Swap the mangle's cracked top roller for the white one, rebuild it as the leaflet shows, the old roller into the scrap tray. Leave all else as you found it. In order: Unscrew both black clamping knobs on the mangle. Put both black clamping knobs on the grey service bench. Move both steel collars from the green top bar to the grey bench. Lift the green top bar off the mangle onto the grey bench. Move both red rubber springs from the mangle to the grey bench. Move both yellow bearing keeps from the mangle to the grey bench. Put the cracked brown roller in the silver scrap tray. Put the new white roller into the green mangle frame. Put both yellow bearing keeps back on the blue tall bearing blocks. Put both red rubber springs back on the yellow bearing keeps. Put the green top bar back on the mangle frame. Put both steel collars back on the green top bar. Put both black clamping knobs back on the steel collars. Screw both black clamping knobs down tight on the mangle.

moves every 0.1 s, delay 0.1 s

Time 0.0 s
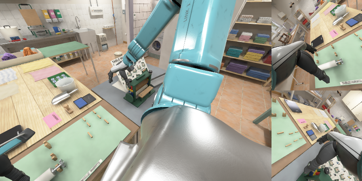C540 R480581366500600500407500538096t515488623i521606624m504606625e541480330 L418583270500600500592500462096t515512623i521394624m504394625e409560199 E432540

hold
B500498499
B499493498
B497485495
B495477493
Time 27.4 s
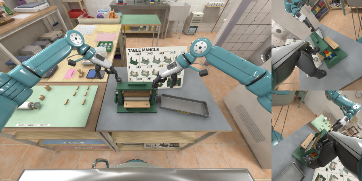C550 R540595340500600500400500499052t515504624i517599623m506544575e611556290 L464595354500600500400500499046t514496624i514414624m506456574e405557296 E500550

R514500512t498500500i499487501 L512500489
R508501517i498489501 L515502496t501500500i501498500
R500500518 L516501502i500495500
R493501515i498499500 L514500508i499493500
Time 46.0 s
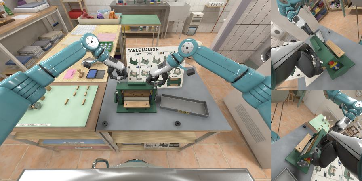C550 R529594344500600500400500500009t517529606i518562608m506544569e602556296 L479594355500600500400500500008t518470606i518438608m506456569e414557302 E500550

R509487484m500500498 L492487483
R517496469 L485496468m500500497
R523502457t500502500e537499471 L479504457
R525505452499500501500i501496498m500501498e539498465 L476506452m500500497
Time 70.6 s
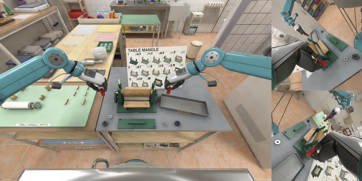C550 R549604337500599517400500500006t515532624i515561626m507544566e621541282 L458602334500598517400500500007t515470624i516441626m506455565e385561277 E500550

R500543469 L494552497m500501501
R500543474 L496549497
R500539481 L498543497i500505498
R500532491 L499533499m500500501
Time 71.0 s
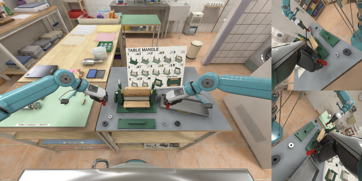C550 R549622325501599517400501500006t515532624i515561626m507544566e623547279 L456622332500599517400500501007t516470624i516440626m507456566e386569274 E500550

R501523498 L499522500i500505499
R500514500 L500513500
R500506500i501494498m500501499 L500507500
R500502500 L500503500500499500500
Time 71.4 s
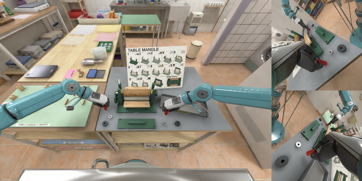C550 R549631324501599517400500500006t515532624i515561626m507544566e622550279 L456631332500599517400500500007t516470624i515440626m507456566e387571273 E500550

hold
Rt501507498
hold
Rm500500499
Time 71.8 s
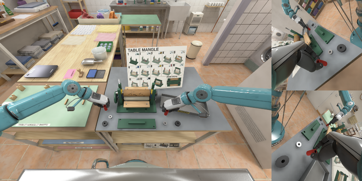C550 R549631324501599517400500500006t515532624i516561625m507545565e622550279 L456631332500599517400500500007t516470624i515440626m507456566e387572273 E500550

Ri501494498
Ri501493498
Rm500500499
R500501500
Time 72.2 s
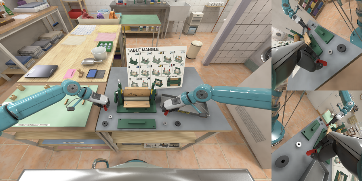C550 R549631324501599517400500500006t515532624i516561625m507545564e622550279 L456631332500599517400500500007t516470624i515440626m507456566e387572273 E500550

R500504500t502508498m500500499 L501503500
R499508501501500500500e497501503 L501507499
R499512501i501492498e496502504 L501510499
R499513501t501508498 L501511500
